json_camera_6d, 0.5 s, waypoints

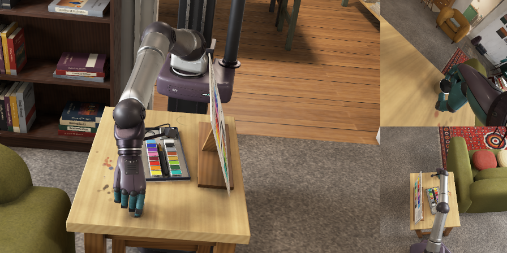R -135 205 1186, -9 85 52, 16 53 -83, 21, tips 16 21 106, 17 71 107, 6 43 72, -10 40 65, -21 39 58. Base. Camera 818, 9 -85 -52
{"arm": {"position": [-0.135, 0.205, 1.186], "rotation": [0.983, -0.010, 0.184, 0.162, 0.528, -0.834], "gripper": 0.021, "thumb": [0.016, 0.021, 0.106], "index": [0.017, 0.071, 0.107], "middle": [0.006, 0.043, 0.072], "ring": [-0.010, 0.040, 0.065], "little": [-0.021, 0.039, 0.058]}, "base": [0.000, 0.000, 0.000]}

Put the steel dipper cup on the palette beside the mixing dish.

{"arm": {"position": [-0.133, 0.174, 1.194], "rotation": [0.961, -0.066, 0.270, 0.264, 0.520, -0.812], "gripper": 0.005, "thumb": [0.017, 0.029, 0.104], "index": [0.018, 0.063, 0.105], "middle": [0.006, 0.043, 0.066], "ring": [-0.010, 0.040, 0.059], "little": [-0.021, 0.039, 0.055]}, "base": [0.000, 0.000, 0.000]}
